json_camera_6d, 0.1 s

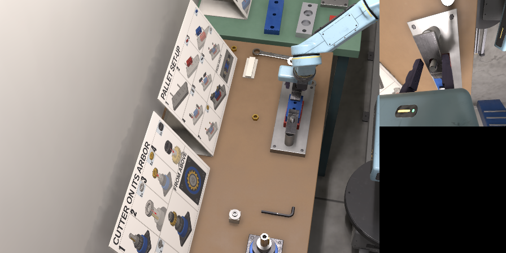R 361 -127 1949, 11 42 90, 97 15 -19, 40. Base. Camera 1617, -7 -58 -81
{"arm": {"position": [0.361, -0.127, 1.949], "rotation": [0.209, -0.897, 0.390, 0.972, 0.146, -0.185], "gripper": 0.040}, "base": [0.000, 0.000, 0.000]}

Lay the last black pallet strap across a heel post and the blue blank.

{"arm": {"position": [0.364, -0.129, 1.947], "rotation": [0.209, -0.896, 0.391, 0.972, 0.146, -0.185], "gripper": 0.046}, "base": [0.000, 0.000, 0.000]}
